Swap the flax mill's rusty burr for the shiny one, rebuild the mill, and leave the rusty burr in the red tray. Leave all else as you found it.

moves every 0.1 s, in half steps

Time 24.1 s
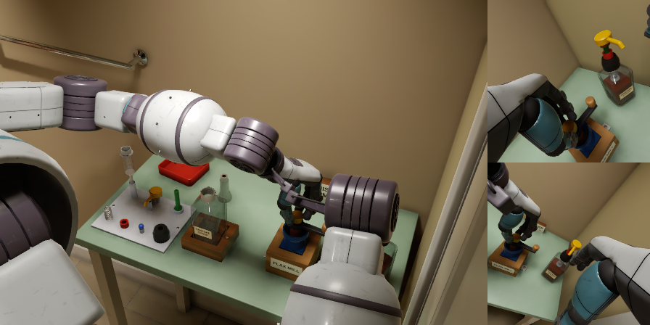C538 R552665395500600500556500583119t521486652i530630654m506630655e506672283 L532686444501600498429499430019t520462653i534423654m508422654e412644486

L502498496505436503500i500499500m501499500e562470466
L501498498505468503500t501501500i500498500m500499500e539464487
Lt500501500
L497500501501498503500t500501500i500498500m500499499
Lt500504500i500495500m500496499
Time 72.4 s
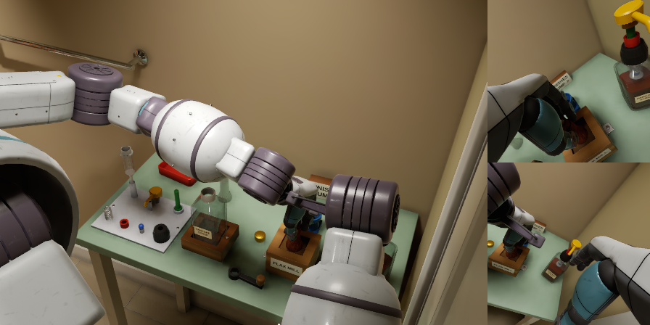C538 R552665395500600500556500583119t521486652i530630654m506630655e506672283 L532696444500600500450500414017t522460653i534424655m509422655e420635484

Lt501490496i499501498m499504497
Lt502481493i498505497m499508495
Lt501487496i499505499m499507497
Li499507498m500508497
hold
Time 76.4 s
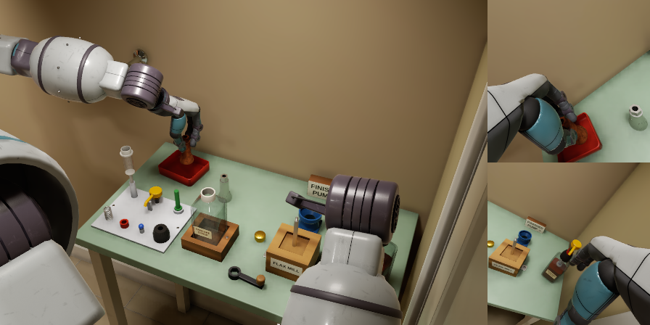C538 R552665395500600500556500583119t521486652i530630654m506630655e506672283 L462694523500600499449499414013t522457652i534426654m509422654e336622515

L455528548e453502494
L474530527e475508495
L491520509e492506498
hold
hold
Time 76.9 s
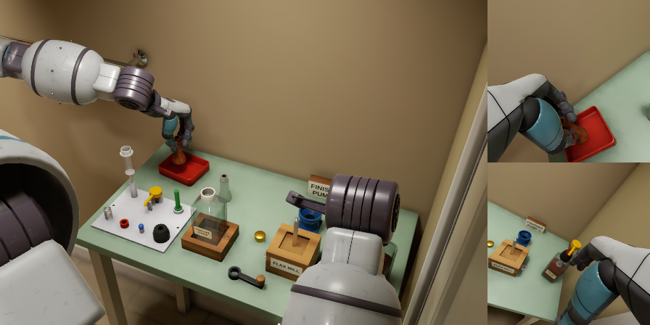C538 R552665395500600500556500583119t521486652i530630654m506630655e506672283 L457699528500600499449499414013t522457652i534426654m509422654e329623514

L500498500
L500500500
L504514500
L508530498
L506542497
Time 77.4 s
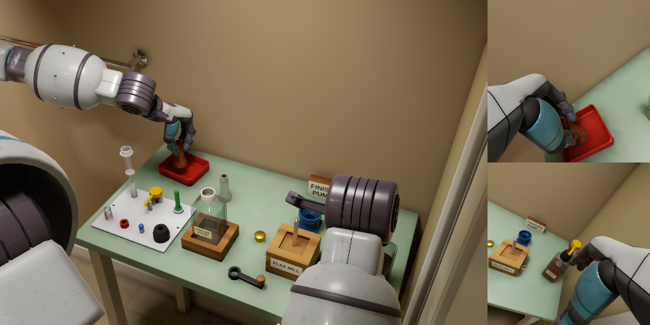C538 R552665395500600500556500583119t521486652i530630654m506630655e506672283 L458704528500600499450499414013t522457652i534426654m509422654e330625514

L503542499
L500534500
L497522501
L498512499e502500501
hold
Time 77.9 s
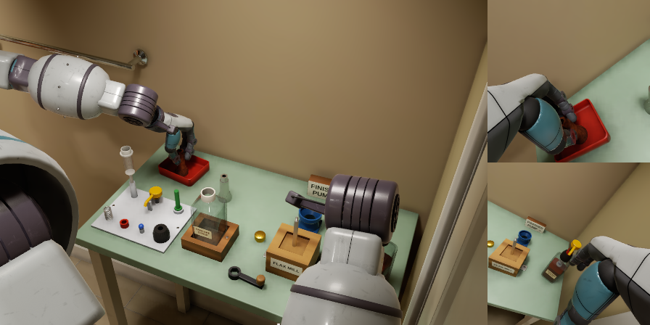C538 R552665395500600500556500583119t521486652i530630654m506630655e506672283 L458711528500600500450500414013t522457652i534426654m509422654e331629513

hold
Lt500479493
L500502500t500484495i499507498m500509497
Lt500495498i500502499m500503499
Lt500500499i500499500m500499500
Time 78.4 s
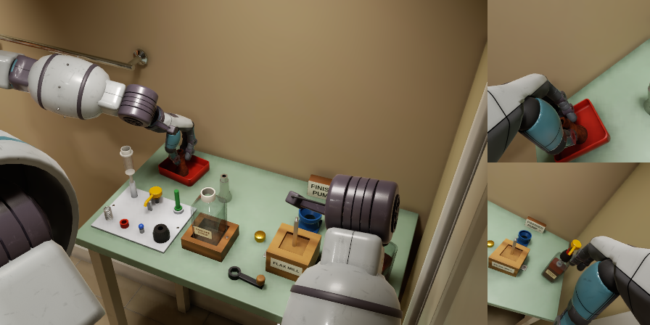C538 R552665395500600500556500583119t521486652i530630654m506630655e506672283 L458711528500600500450500414014t522458652i534425654m509422654e331628513

L500502500t500501500
Li500499500m500499500
Lt501500500i500499500m500499500
Lt500502500i500497500m500497500
Lt500508500i500492500m500493500
Lt500510501i499491501m500493500
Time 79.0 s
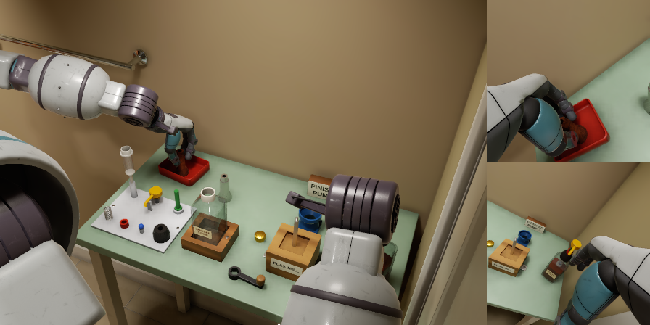C538 R552665395500600500556500583119t521486652i530630654m506630655e506672283 L458711528500600500450500414023t522462652i534421654m509418654e331629513

Lt500507501i500494501m500496500
Lm501500500
Lm500501500
L500498500t500501500i500499500
L500484500t500504500i500496500m500496500
L500464500
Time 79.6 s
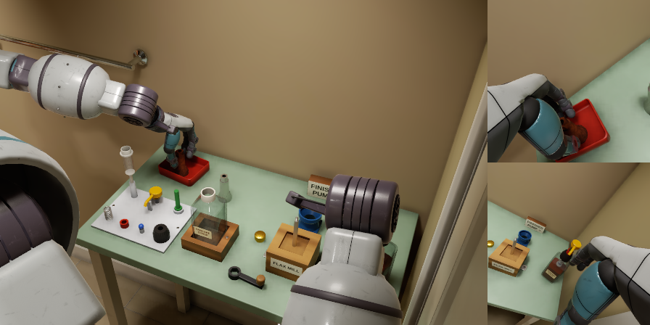C538 R552665395500600500556500583119t521486652i530630654m506630655e506672283 L458710528500600500450500414036t521470653i534414655m509414654e331628513

L503440499m500497500
L507428495e501466507
L529438477e525472509
L549462456e551490507
L567488441e571508505
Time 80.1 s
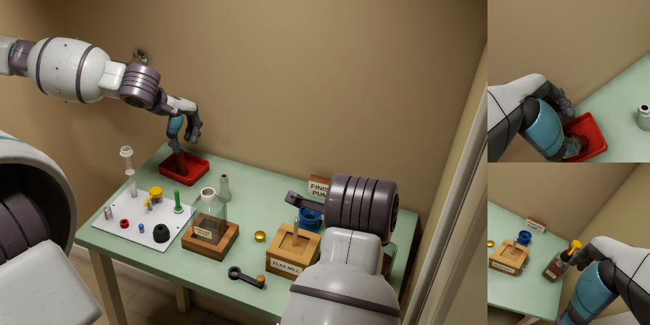C538 R552665395500600500556500583119t521486652i530630654m506630655e506672283 L463695523500600499450500414042t521473653i534411655m509411654e335622515

L575496439e579514502
L573502438e582516497
L569504438e581516494
L566500443e577512492
L559506448e569514490
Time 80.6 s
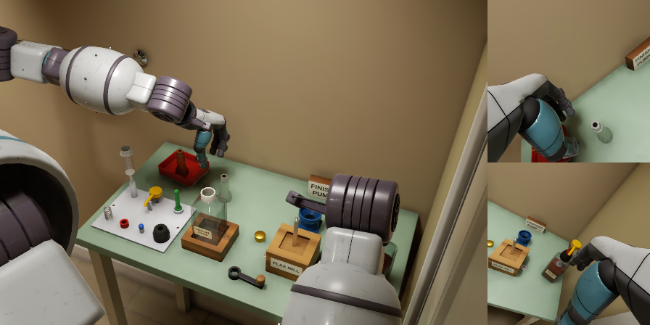C538 R552665395500600500556500583119t521486652i530630654m506630655e506672283 L482695506500600499450499414042t521473653i534411655m509411654e357626514

L543512464e549514490
L525518480e527512492
L508516490
hold
hold
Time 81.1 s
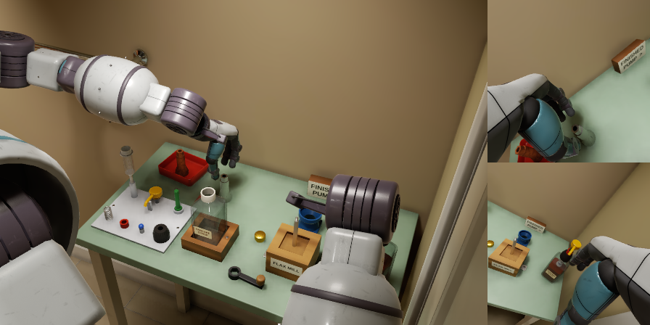C538 R552665395500600500556500583119t521486652i530630654m506630655e506672283 L489698501500600500450500414042t521473653i534411655m509411654e365629512

hold
L505516503t500497500i500502500m500502500
L511534506t500498500i500501500m500501500
L507546504t500492498i499504499m500503499
L503546504t500498500i500502500m500501500
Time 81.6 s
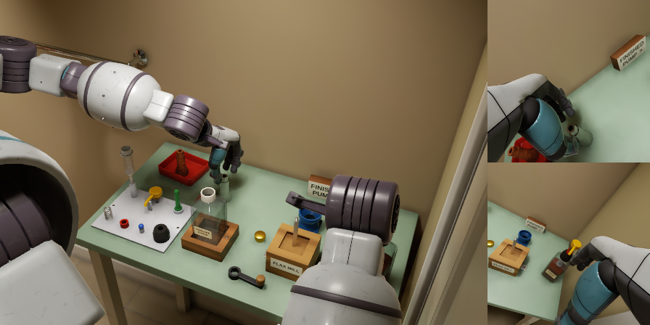C538 R552665395500600500556500583119t521486652i530630654m506630655e506672283 L490704501500600499450499414037t521470653i534413655m509412654e366632511

L500544500t500498500e503518495
L498538499t501492498i500504499m500504499e503512495
L499522497t500501500i500501500m500501500
Lm500501500
hold
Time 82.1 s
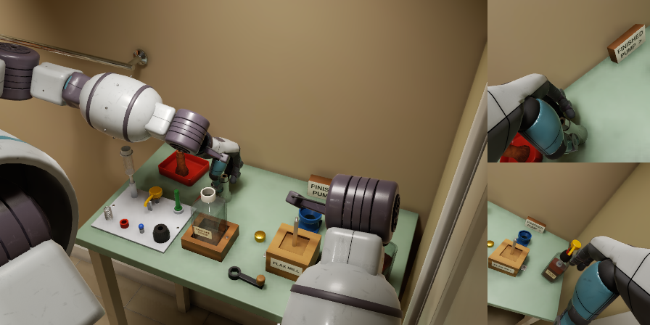C538 R552665395500600500556500583119t521486652i530630654m506630655e506672283 L490712501500600500449500414032t522467653i534415654m509415654e366635510

Lt500501501i500501501m500501501
Lt500496500i500504500m500504500
Lt500492500i500508500m500508500
Lt500490500i500510500m500510500
Lt500491500i500506500m500506500
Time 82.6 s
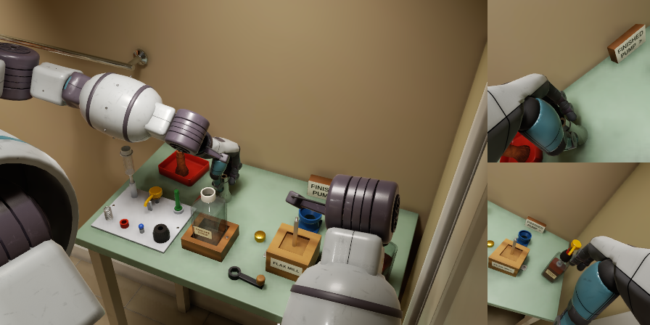C538 R552665395500600500556500583119t521486652i530630654m506630655e506672283 L490712501500600500450500414018t521461653i534424655m509422655e366635510

Lt500497500i500506500m500498500
Lt500497499i499503499m500503499
Lt501487495i499507497m499508496
Lt502484494i498508496m499511496
Li499507497
Lt501484495i499508498m500509497
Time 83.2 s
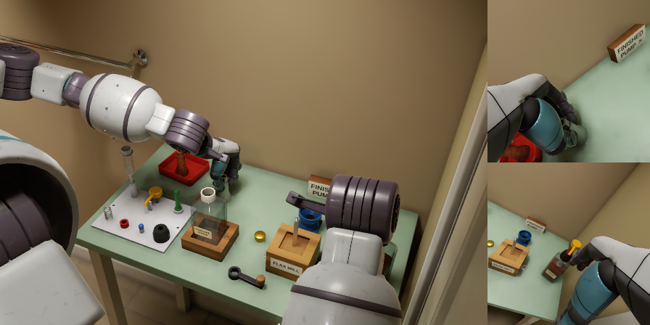C538 R552665395500600500556500583119t521486652i530630654m506630655e506672283 L490712501500600500450500414014t522459652i533426654m508424654e366635510

hold
hold
hold
L502478501
L503454499500502500500
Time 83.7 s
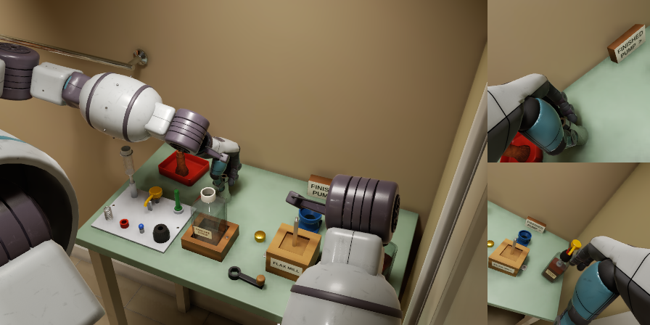C538 R552665395500600500556500583119t521486652i530630654m506630655e506672283 L490710501500600500450500414013t523459652i534427654m509424654e366635510

L512428486500510500500t500483495m499510496e503464511
L522420469500518500500t500480494i498509497m499511496e514458512
L541424447500520500500t500478492i498510496m499512495e534462505
L553442429500520500500t500477492i497511496m500513495e553476495
L560450421500520500500m500513494e563480489
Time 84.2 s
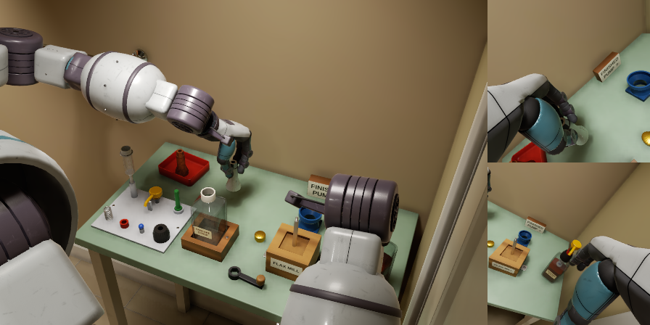C538 R552665395500600500556500583119t521486652i530630654m506630655e506672283 L498692491500600500438500422012t522458652i534428654m508424655e372626511

L561454419500520500500e567482487
L561454419500520500500e570480486
L560454421500518500500e570480481
L560452421498518499500e569480479
L561450419498520499500e568478476
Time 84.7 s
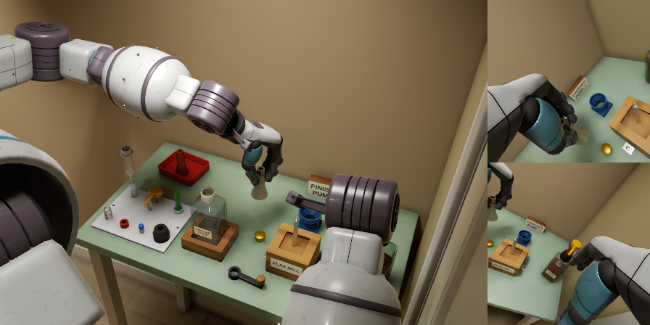C538 R552665395500600500556500583119t521486652i530630654m506630655e506672283 L514679469500600500425500434012t522458652i533428654m509424654e391621507

L561456419500520500500e569480474
L560454421500520500500e568476471
L557458422498520499500e565478470
L553466429499518497500e559484468
L536496451501512498500e539500476
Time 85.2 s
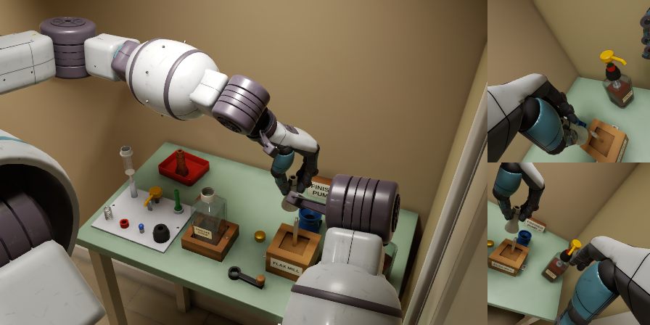C538 R552665395500600500556500583119t521486652i530630654m506630655e506672283 L530669447500600500414500449012t522458652i533428654m509424654e409615498

L516522479e517514486
L503524495e503516495
L499508502498500499500e497506501
hold
Lt499478492i498510496
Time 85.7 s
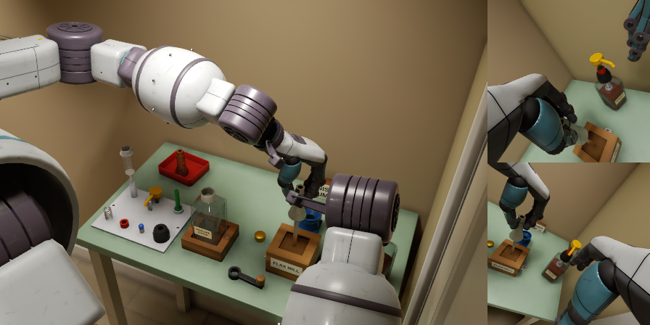C538 R552665395500600500556500583119t521486652i530630654m506630655e506672283 L532672444500600500413500451012t522458652i533428654m509424654e411617497

hold
hold
L502506501
L503516504
L502524501
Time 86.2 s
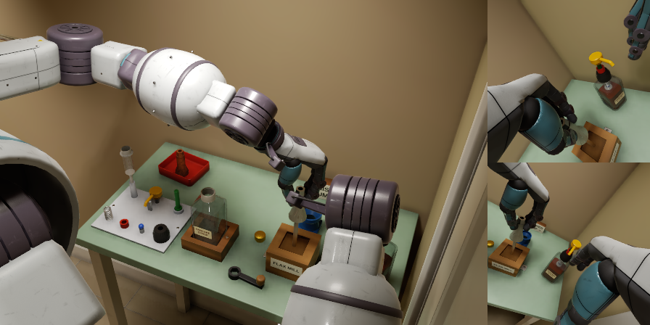C538 R552665395500600500556500583119t521486652i530630654m506630655e506672283 L532674444500600500413500451012t521458652i533428654m509424655e411618496

L500526500
L498534499
L498542499e497520496
L501554498e498524495
L501560498e498530492
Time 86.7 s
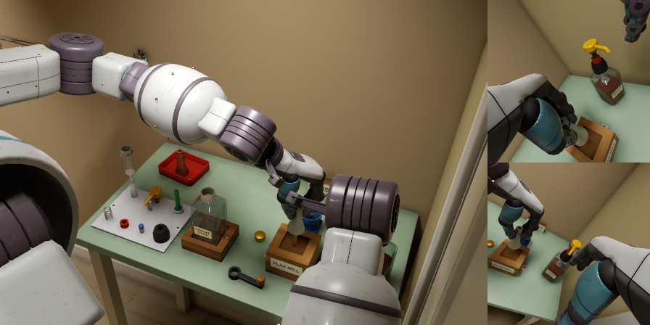C538 R552665395500600500556500583119t521486652i530630654m506630655e506672283 L532684444500600500413500451012t521458652i533428654m509424654e411624495

L500558500e497532494
L500544500e497524494
L500534500i499508497e498518495
L500522500
L500512500
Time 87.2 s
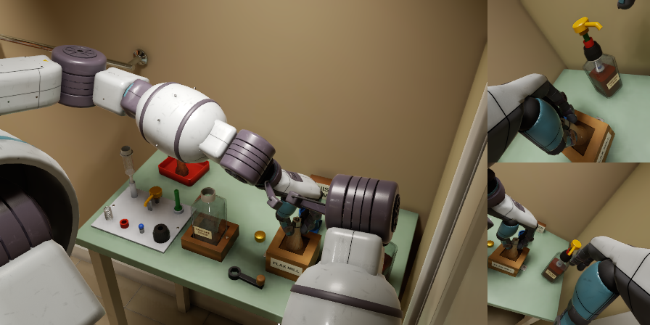C538 R552665395500600500556500583119t521486652i530630654m506630655e506672283 L532696444500600500413500451012t521458652i534428654m509424654e410630493

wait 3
L500500500
Lt500483494i498506498m500510496
Lt500494499i499502500m500504499
Lt500501500i500499500m500499500
hold
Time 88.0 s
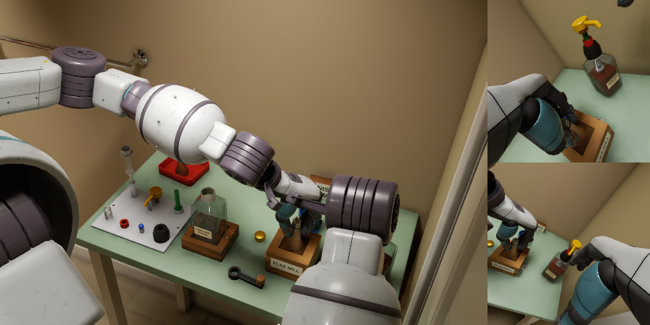C538 R552665395500600500556500583119t521486652i530630654m506630655e506672283 L532696444500600500413500451015t521460653i534427654m509423655e410630493

Lm500499500
Lt500500499i500499500m500499500
Lt500502500i500497500m500497500
Lt500507500i500490500m500493500
Lt500510500i500487500m500491499
